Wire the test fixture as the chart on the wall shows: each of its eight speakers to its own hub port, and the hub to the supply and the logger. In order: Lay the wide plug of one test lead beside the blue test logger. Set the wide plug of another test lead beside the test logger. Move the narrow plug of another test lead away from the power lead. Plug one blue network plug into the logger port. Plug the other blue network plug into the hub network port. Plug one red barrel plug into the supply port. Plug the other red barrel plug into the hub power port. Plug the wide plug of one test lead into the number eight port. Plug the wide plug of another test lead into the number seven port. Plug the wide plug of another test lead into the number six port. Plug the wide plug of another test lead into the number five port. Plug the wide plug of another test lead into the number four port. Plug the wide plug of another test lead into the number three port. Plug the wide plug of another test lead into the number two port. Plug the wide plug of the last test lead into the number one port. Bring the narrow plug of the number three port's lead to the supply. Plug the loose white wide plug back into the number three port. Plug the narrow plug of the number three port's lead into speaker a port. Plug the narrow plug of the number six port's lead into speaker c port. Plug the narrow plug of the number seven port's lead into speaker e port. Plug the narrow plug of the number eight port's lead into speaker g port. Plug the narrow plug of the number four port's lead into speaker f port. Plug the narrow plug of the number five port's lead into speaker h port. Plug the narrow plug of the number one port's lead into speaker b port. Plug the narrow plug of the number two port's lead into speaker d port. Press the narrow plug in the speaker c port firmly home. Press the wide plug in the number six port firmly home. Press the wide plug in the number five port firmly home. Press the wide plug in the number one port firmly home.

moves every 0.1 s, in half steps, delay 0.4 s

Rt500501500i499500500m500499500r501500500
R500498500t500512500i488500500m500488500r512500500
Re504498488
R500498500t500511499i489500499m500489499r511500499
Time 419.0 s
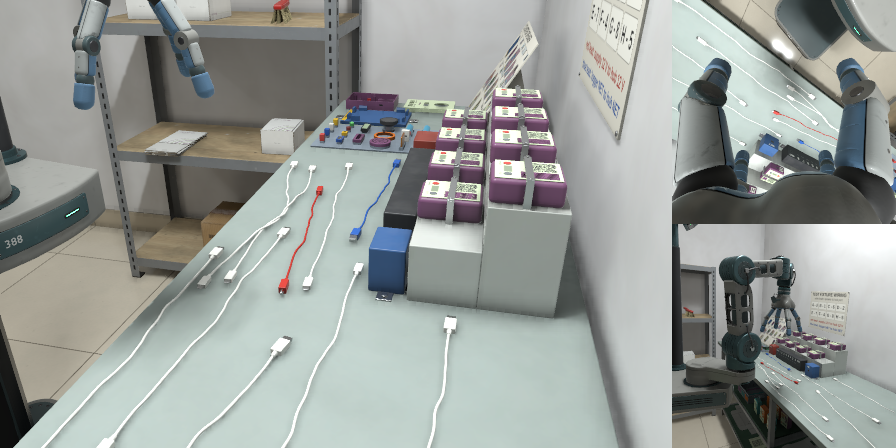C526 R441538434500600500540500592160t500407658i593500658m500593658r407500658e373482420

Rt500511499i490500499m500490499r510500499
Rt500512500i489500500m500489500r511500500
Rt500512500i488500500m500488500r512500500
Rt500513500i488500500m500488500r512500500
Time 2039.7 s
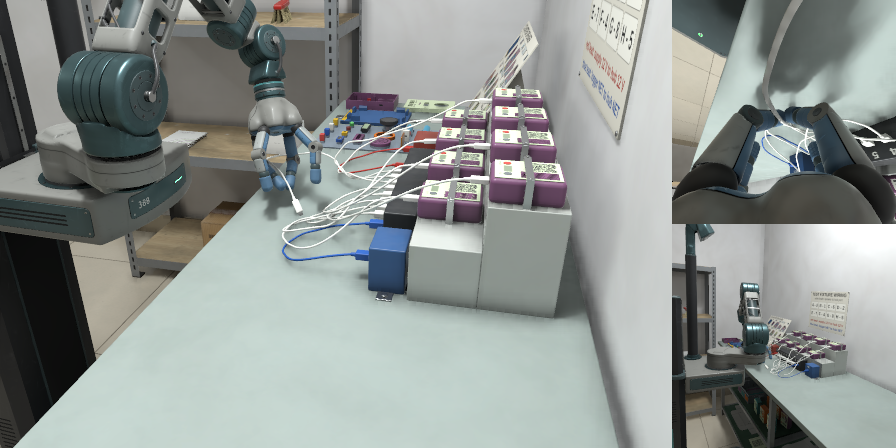C526 R476607516514591462589472464055t500492657i513500659m500566658r434500658e439498499

R498508499505504503500
R498504499
R500502500
hold
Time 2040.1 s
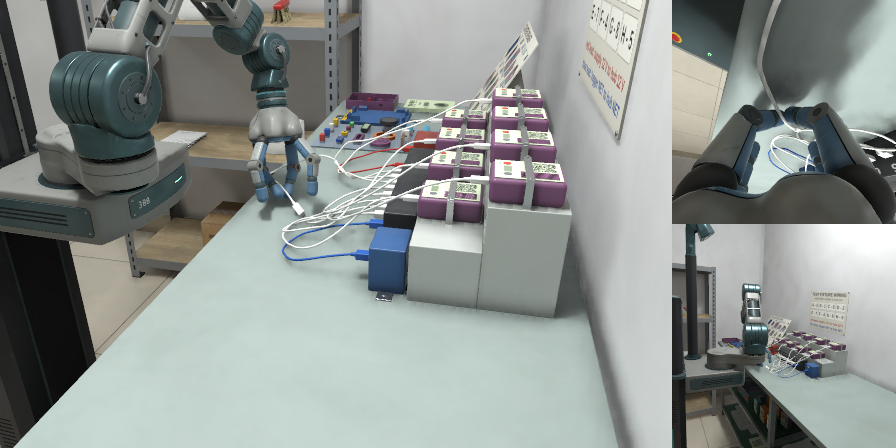C526 R474611517510594467587476457055t500492657i513500659m500566658r434500658e440499497

hold
Rt500493499i505500500
hold
Rt500493499i505500500
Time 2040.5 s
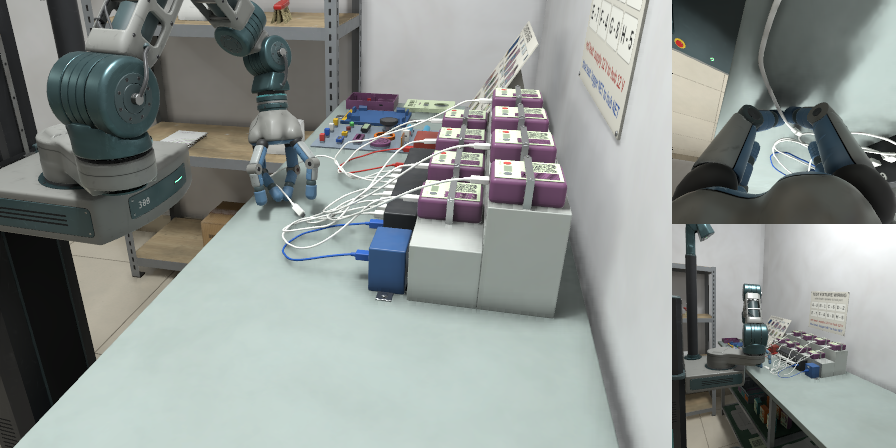C526 R474612517509594468586477455055t500492657i513500659m500566658r434500658e440499496

Rt500493499i505500500
Rt500492499i505500500
Rt500491500i505500500
Rt500488502i505500500
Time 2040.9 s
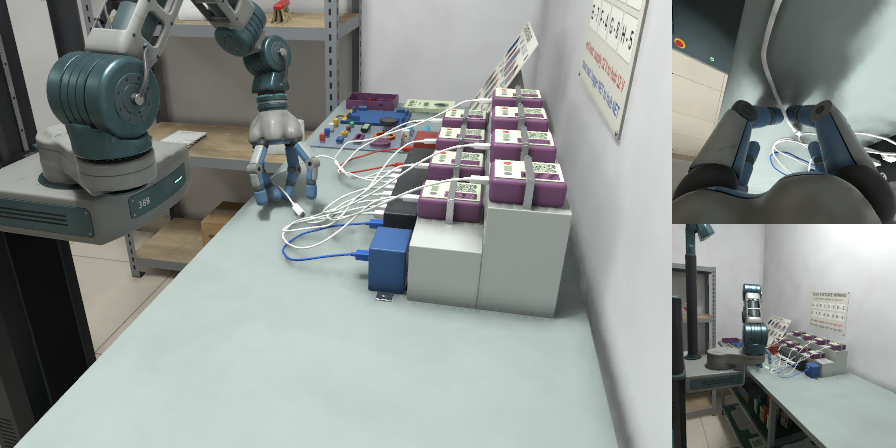C526 R474612517509594468586477455061t500486656i517500659m500566658r434500658e440499496

Rt500487502i505500499
Rt500487502i505500500
Rt500487501i505500499
Rt500487500i505500499
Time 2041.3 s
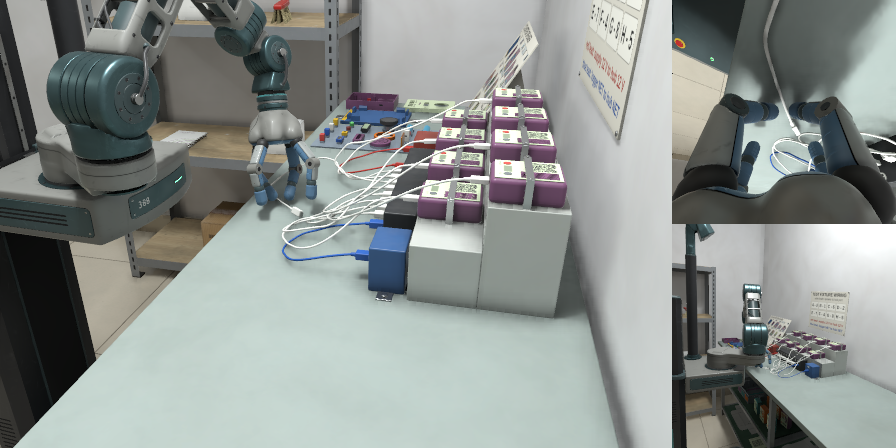C526 R474612517509594468586477455071t500476655i523500659m500566658r434500658e440499496

Rt500490500i505500499
Rt500494500i506500500
Ri506500500
hold
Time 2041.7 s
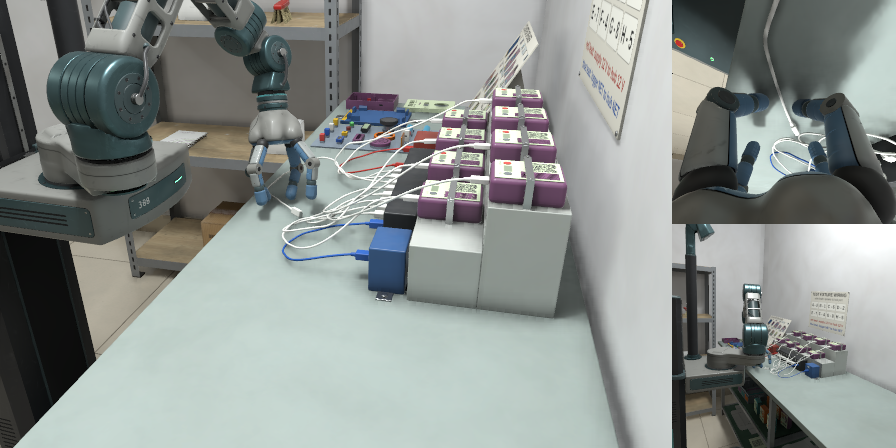C526 R474612517509594468586477455090t500457658i529500658m500566658r434500658e440499496

R498498499
R496498498
R492494498
R490486497
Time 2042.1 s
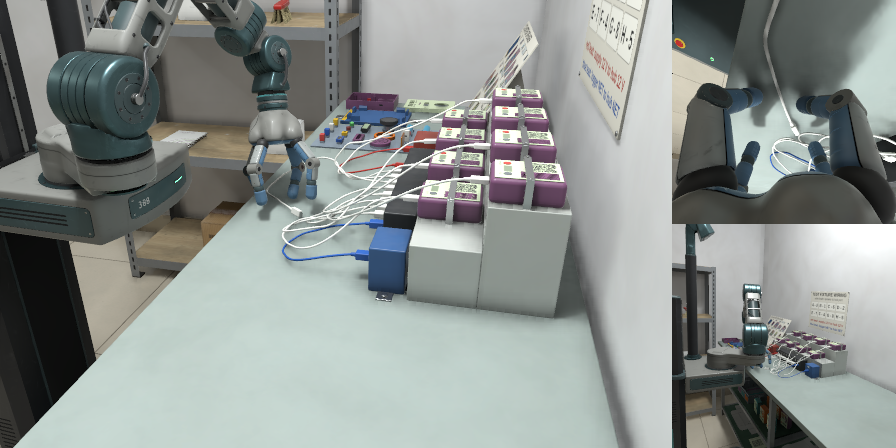C526 R474612517509594468586477455096t500451658i535500657m500566658r434500658e440499496

R491478495
R495470493
R502464487496502498500
R507462481494504499500
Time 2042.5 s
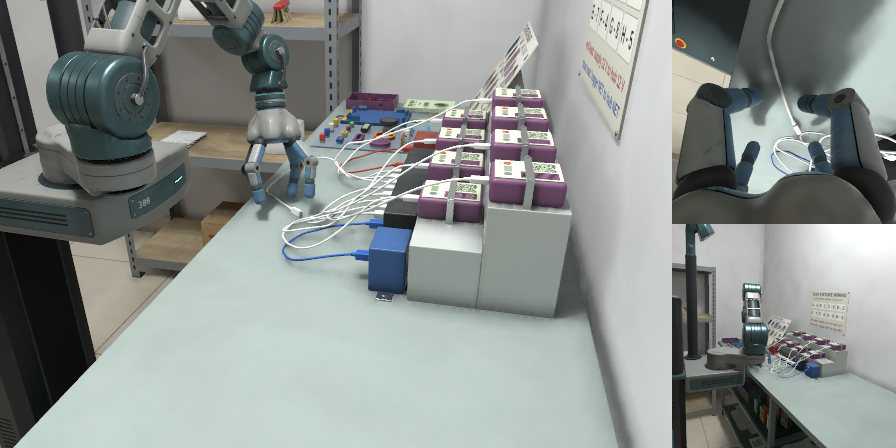C526 R473610516509594468586477455096t500451658i537500657m500566658r434500658e439498495

R508470480494506499500
R506480483494504499500
R503488490
R502494496
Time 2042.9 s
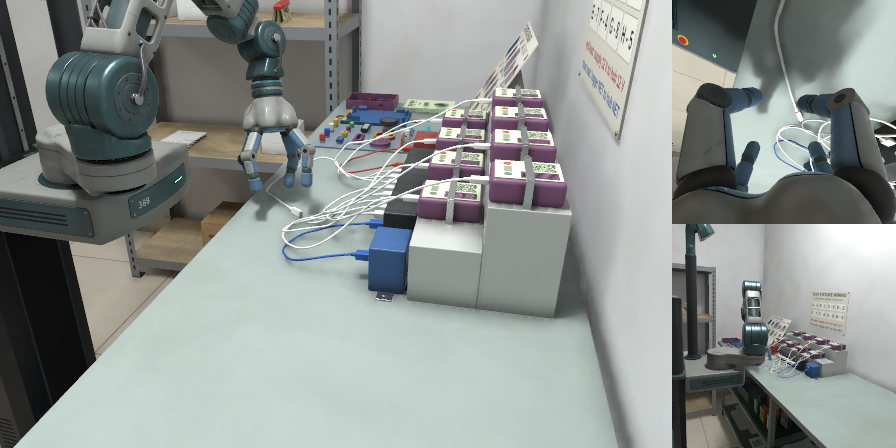C526 R473603514509594467586476455096t500451658i537500657m500566658r434500658e437495491

R501498498498500499500
R500500500
hold
Rt500512501i494500500m500488500r512500500
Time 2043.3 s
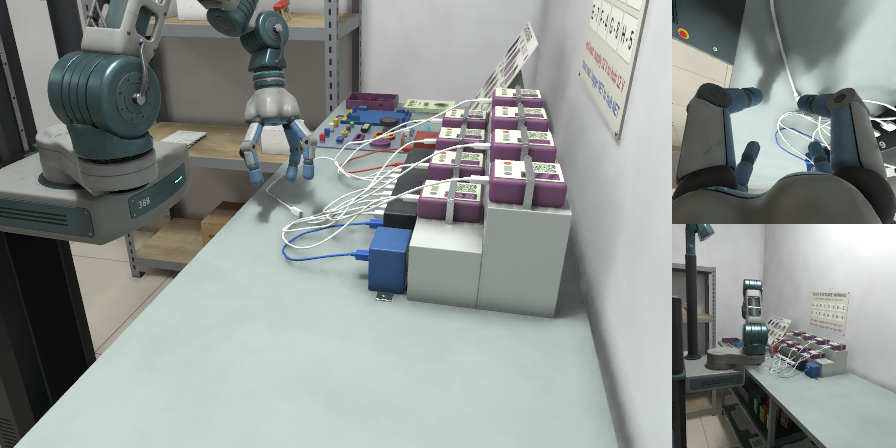C526 R474600511509593464585474454096t500451658i537500657m500566658r434500658e437494490

Rm500496502r504500502
Rt500513500m500496502r504500502
Rt500510499m500496502r504500502
Rm500496502r504500502
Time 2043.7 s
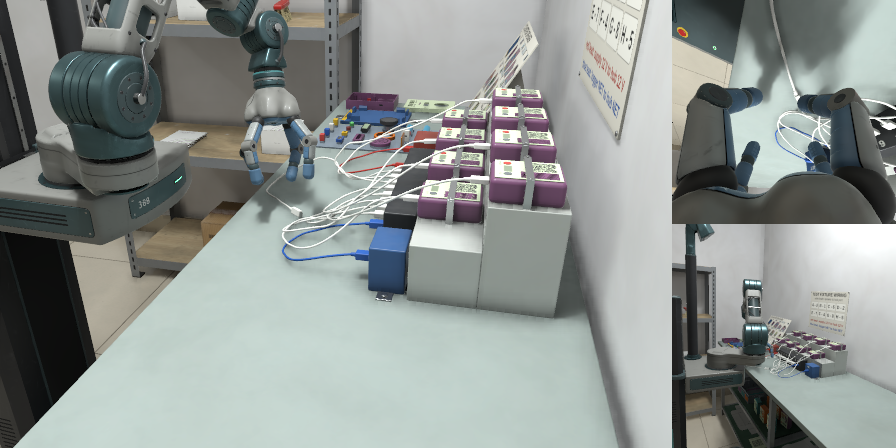C526 R474600511509593463585473454091t500454658i536500657m500564658r437500658e437494491

Rm500495502r505500502
Rm500495502r505500502
Rm500495502r505500502
Rm500495501r506500501
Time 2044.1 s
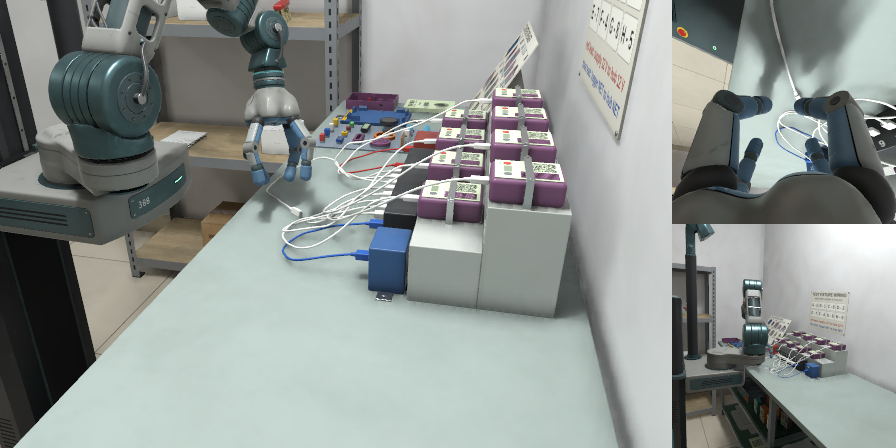C526 R474600511509593463585473454070t500469658i531500657m500557660r443500660e437494491

Rm500493501r507500501
Rm500493501r508500501
Rm500492500r508500500
Rm500492500r509500500
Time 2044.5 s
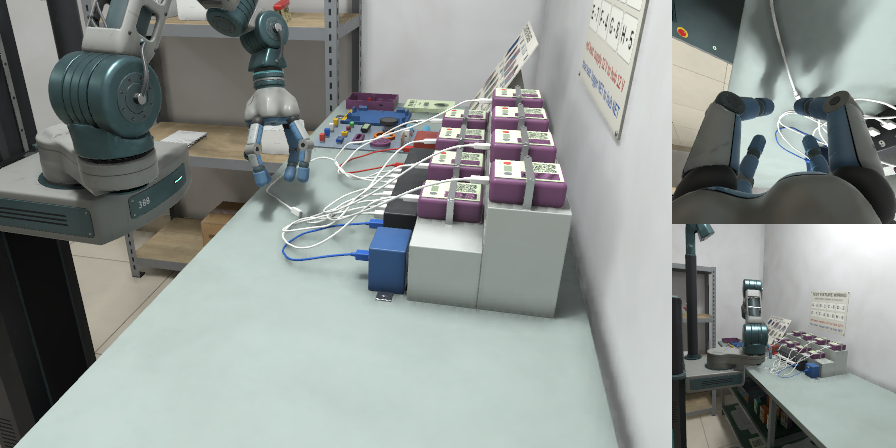C526 R474600511509593463585473454063t500470658i531500657m500552662r449500662e437494491

R501502498500498500500m500491500r509500499
R506502496500494500500m500492500r509500499
R513504491502488501500m500491499r509500499
R520508488502482501500m500491499r508500499
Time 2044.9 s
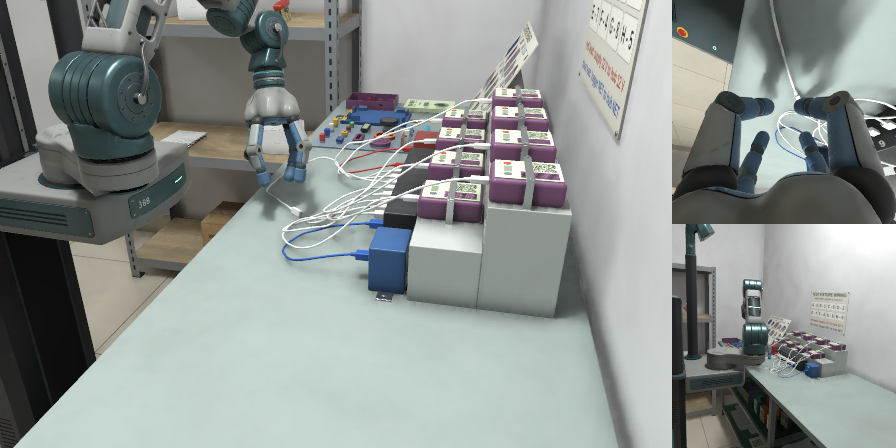C526 R474600511509593463585473454056t500470658i531500657m500544663r457500663e437494491

R526510484502474501500m500491499r508500499
R530512481503470499500m500491498r508500499
R531512480503470499500m500491498r508500499
R529510483502472501500m500491498r508500498
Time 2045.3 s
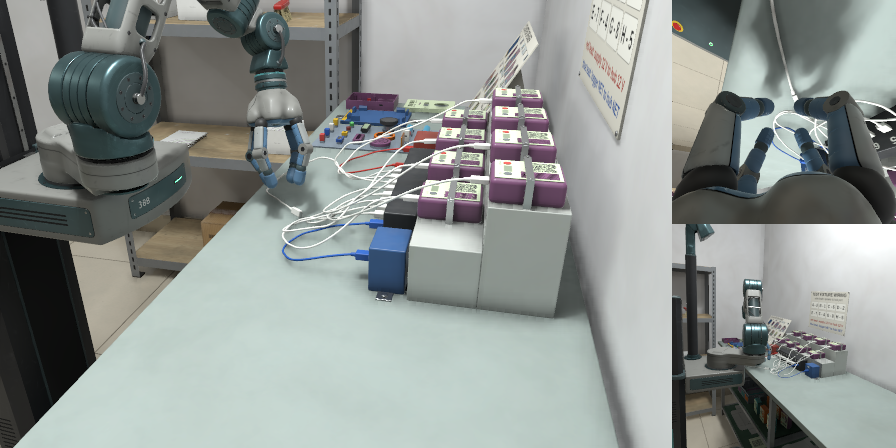C526 R476600510511593465588474459045t500470658i531500657m500534662r468500662e437494490

R524508488502478501500m500492498r509500498
R516506490502484501500m500492498r509500497
R508502493502490501500m500492498r508500498
hold
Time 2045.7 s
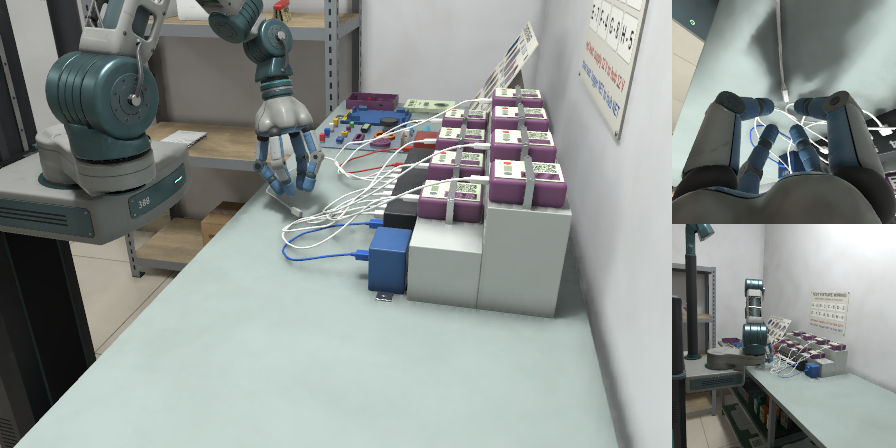C526 R482603506518593469594475478035t500470658i531500657m500523661r477500661e438493488

hold
hold
R500512500
R500524500
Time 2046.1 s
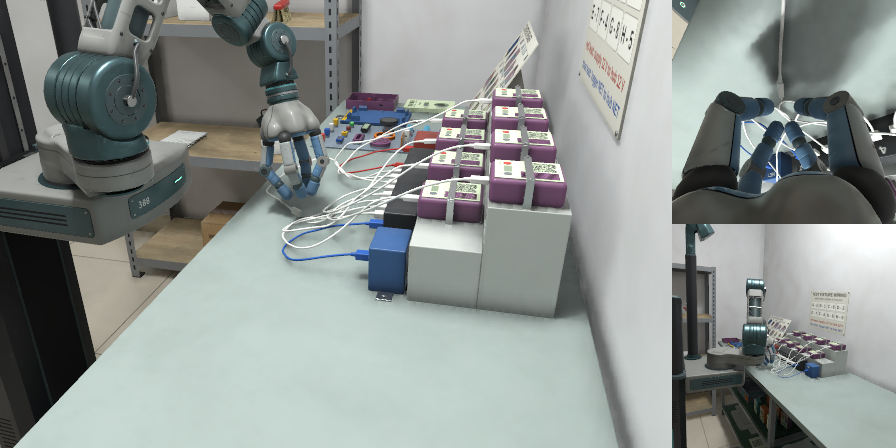C526 R485604505520594472596476488024t500470658i531500657m500513658r488500658e438493486

R500532500
R500532500501500498500
R502526501e503516508
R503518504
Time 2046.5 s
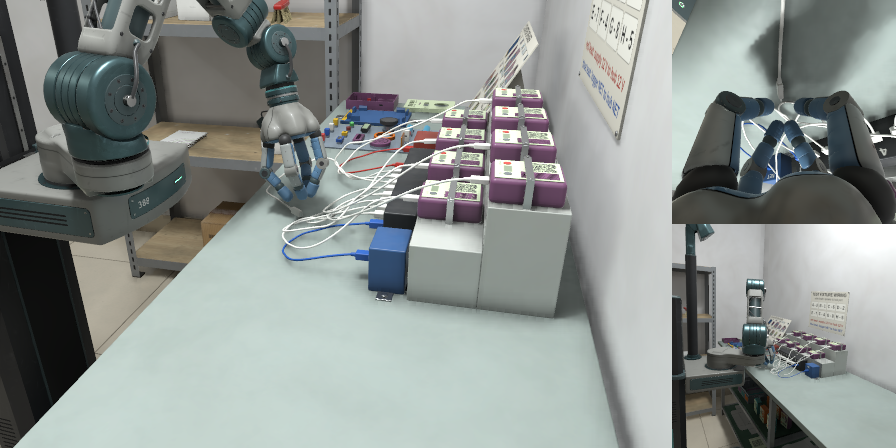C526 R485606505520594472596476488024t500470658i531500657m500512658r488500658e439493486

R506508505
R510502507
R508498506
R504492505
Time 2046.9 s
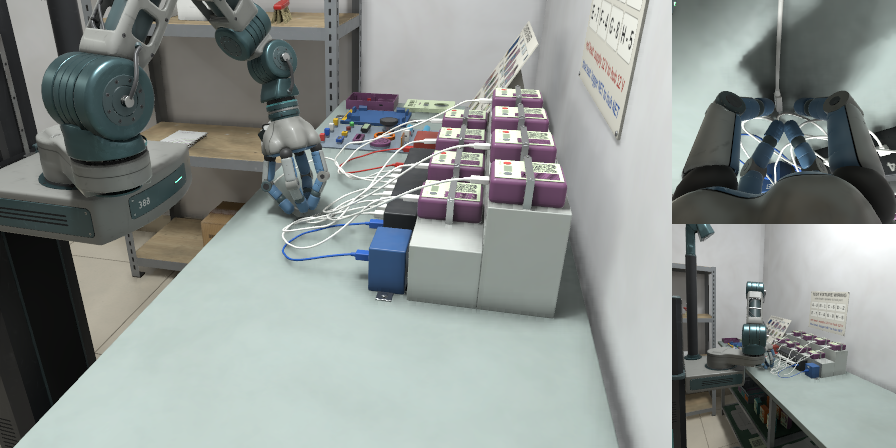C526 R486612505521594472596475488024t500470658i531500657m500512658r488500658e440496489

R501482503
R495474502
R491472504
R488474505
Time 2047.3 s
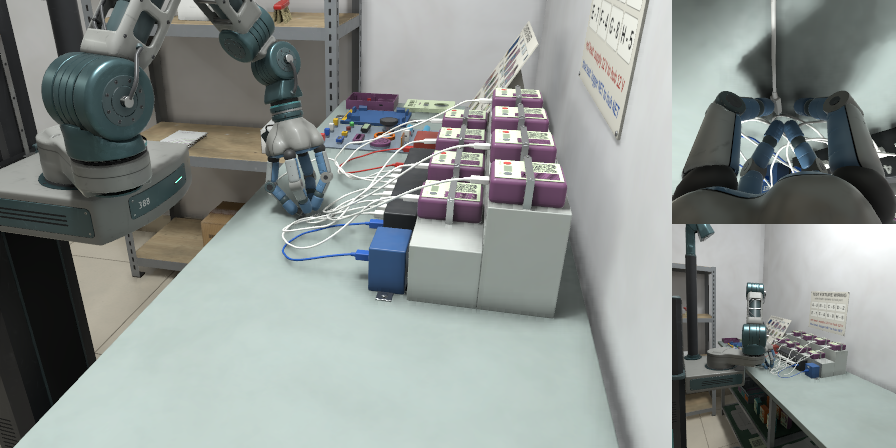C526 R487612506521594472596475488024t500470658i531500657m500512658r488500658e442497490

R494484504
hold
hold
hold
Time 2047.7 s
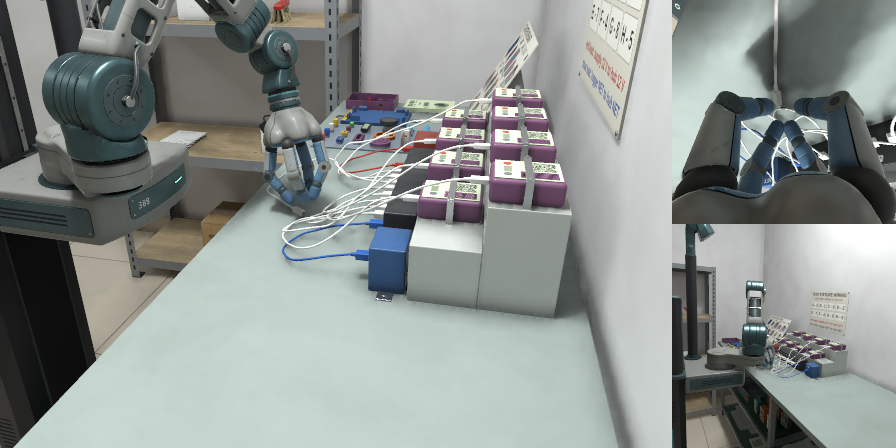C526 R486606507521594473596475488024t500470658i531500657m500512658r488500658e439495488

hold
hold
hold
hold
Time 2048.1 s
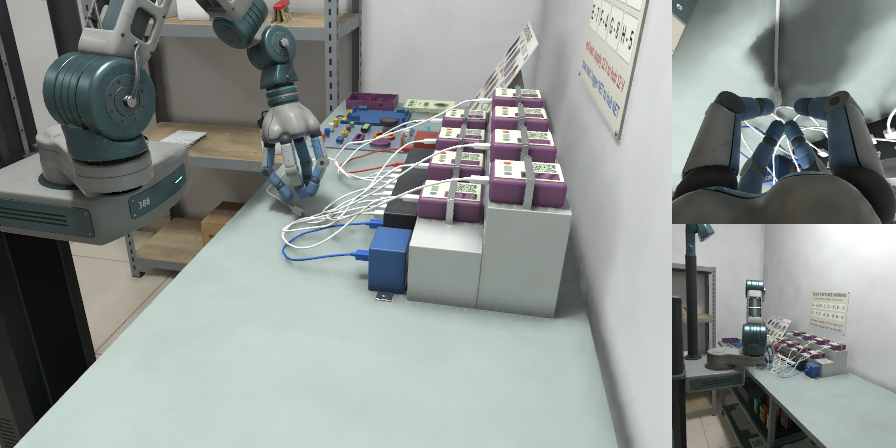C526 R486606507521594472596475488024t500470658i531500657m500512658r488500658e439494488

hold
Rt500502500i506500500
Ri507500500
Ri507500500
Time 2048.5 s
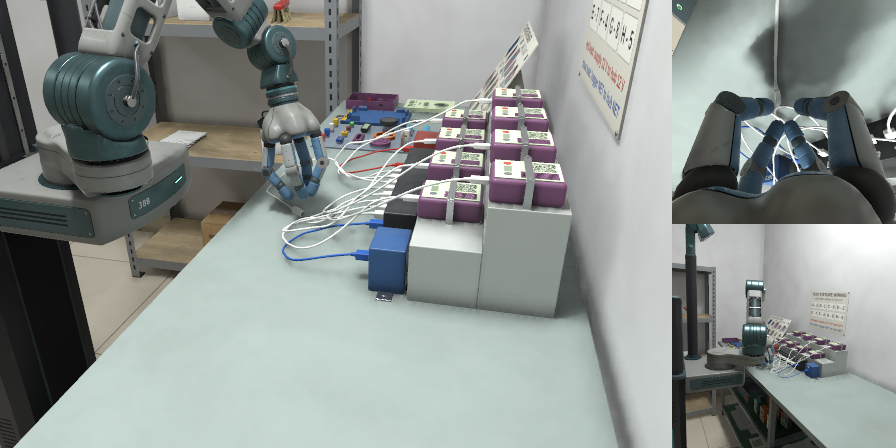C526 R486606507521594472596475488024t500470658i531500657m500512658r488500658e439494488

Ri508500500
Ri508500500
Ri508500500
Ri508500500
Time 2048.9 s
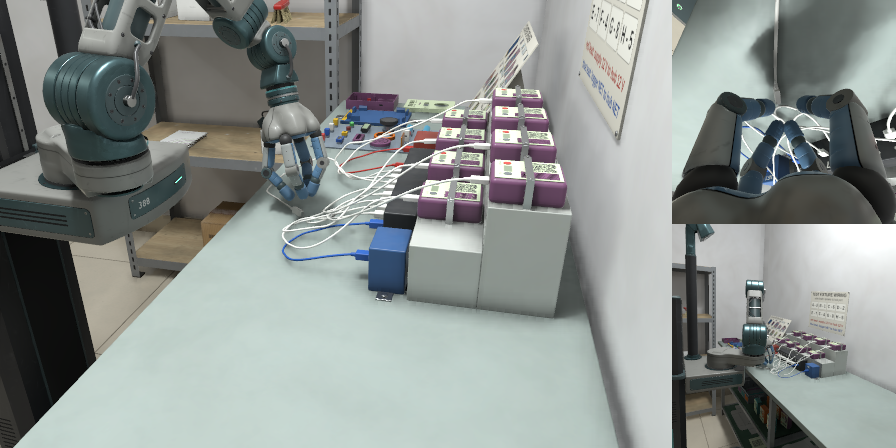C526 R486606507521594472596475488022t500471658i537500657m500512658r488500658e439494488

hold
Ri503500500
hold
hold
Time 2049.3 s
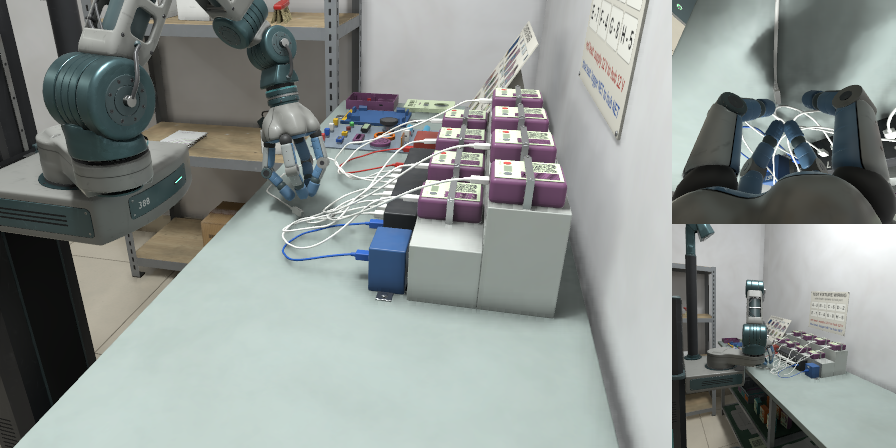C526 R486606507521594472596475488022t500472658i545500657m500512658r488500658e439494488

R491502495506500505500
R480504490514500512500
R472508484521500515500
R469512482524500519500
R475514487521500515500
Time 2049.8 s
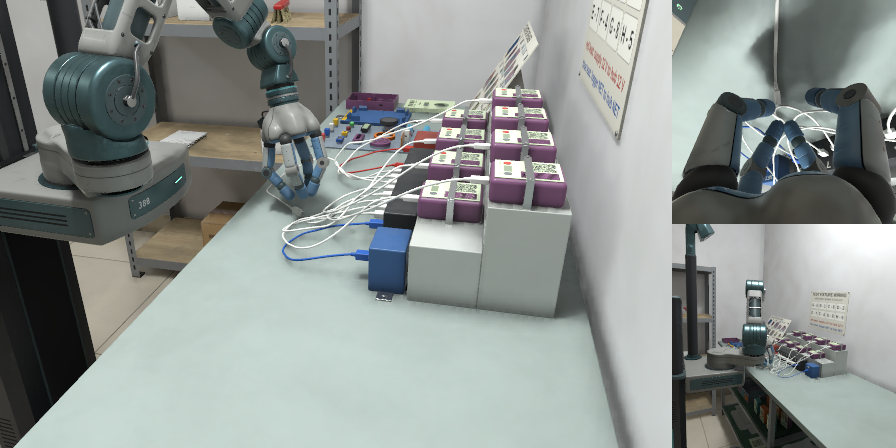C526 R485606507520594473596476488022t500472658i549500657m500512658r488500658e438494487

R485518490512500511500
R493522496506500505500
R498522499
R504516502
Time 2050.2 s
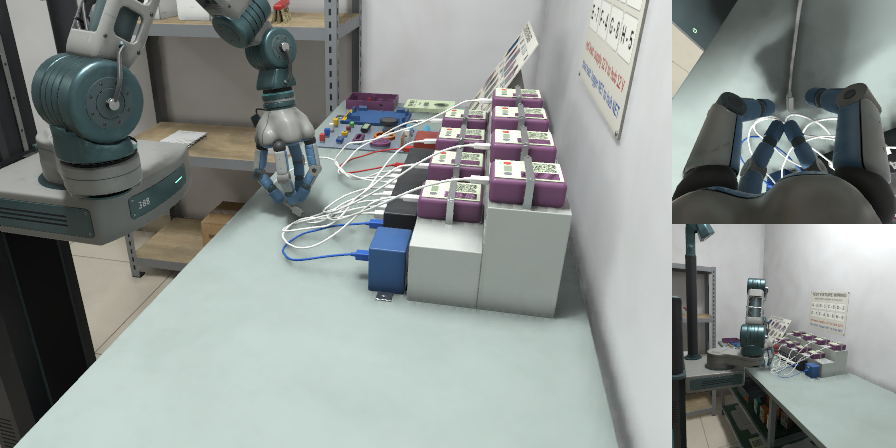C526 R480608505511598485598487486022t500472658i549500657m500512658r488500658e437492479

R507508504
R510502507
R510500507
R512500508
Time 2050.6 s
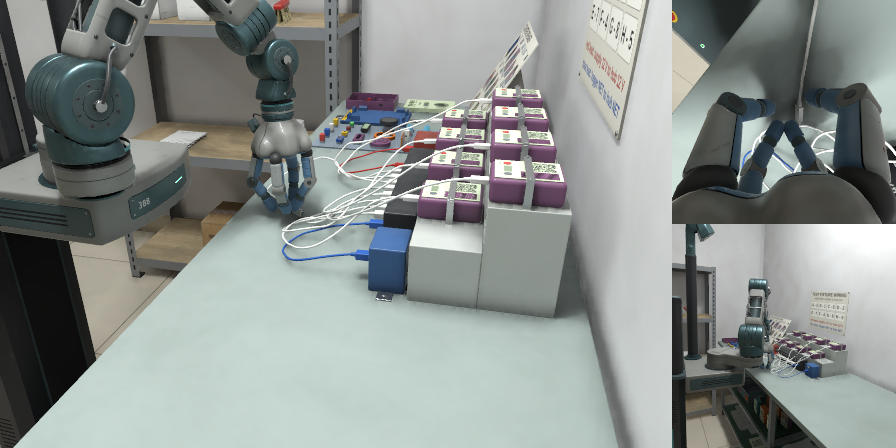C526 R478612504506599491599493485022t500472658i549500657m500512658r488500658e439494478

R512500508
R510500507
R510500507
R510500507
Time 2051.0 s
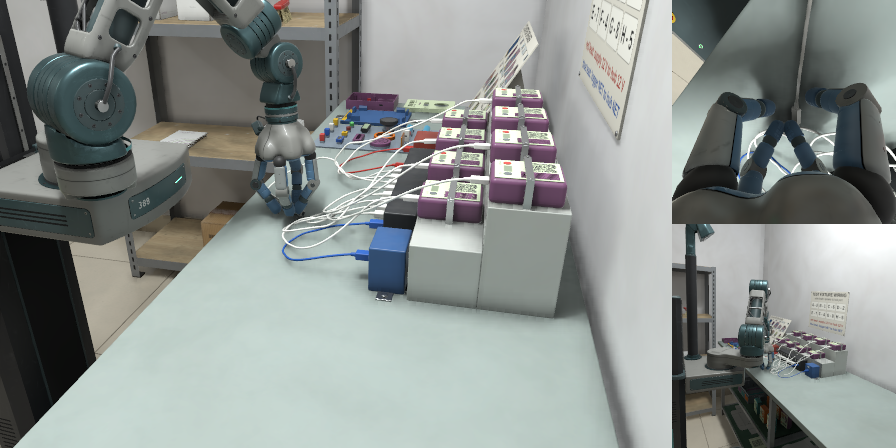C526 R480613505506599491599493485022t500472658i549500657m500512658r488500658e440494479

R510502507
R508502506
R508502506
R505504503
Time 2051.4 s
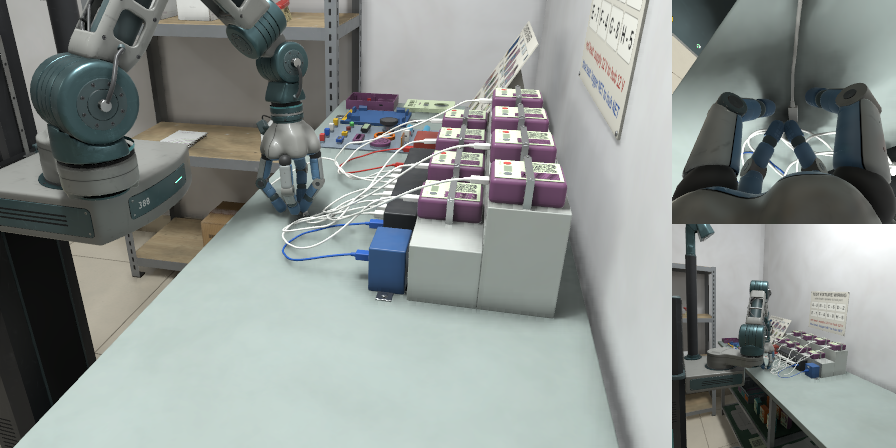C526 R482613507506599491599493485022t500472658i549500657m500512658r488500658e442495480

R502506501
hold
hold
Ri498500501
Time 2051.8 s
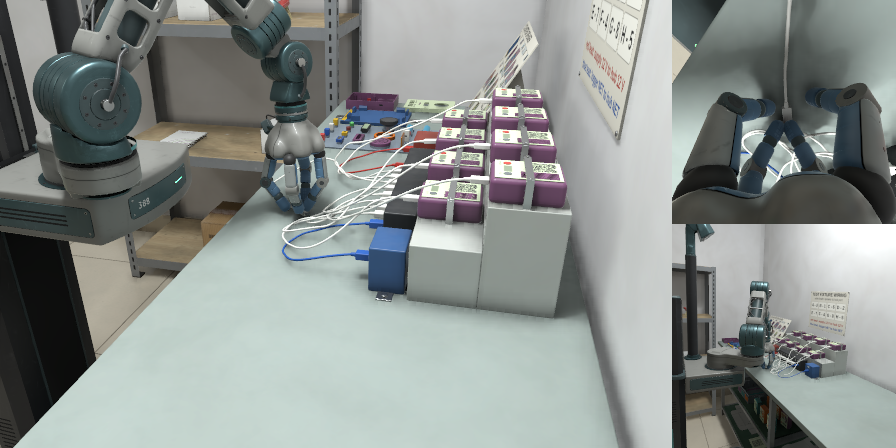C526 R484613508506599491599493485021t500472658i549500657m500512658r488500658e443496481

hold
Ri498500501
Ri498500501
Ri497500500
